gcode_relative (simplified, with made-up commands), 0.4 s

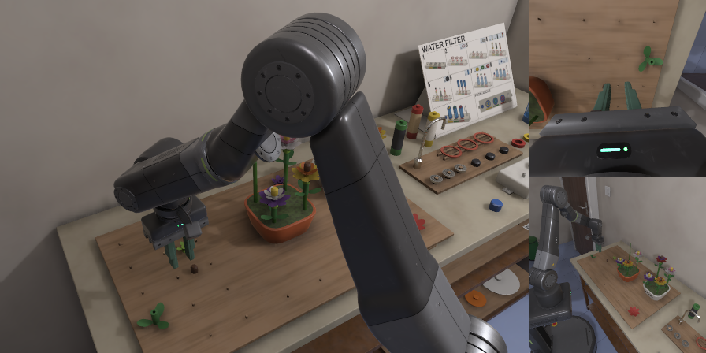R 429 347 132, 1 0 -100, -44 90 -1, 25. Base. Camera -200 301 794, 78 -15 -60, -19 -98 0

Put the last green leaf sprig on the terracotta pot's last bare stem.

G91 G1 X-45.5 Y51.2 Z-40.5
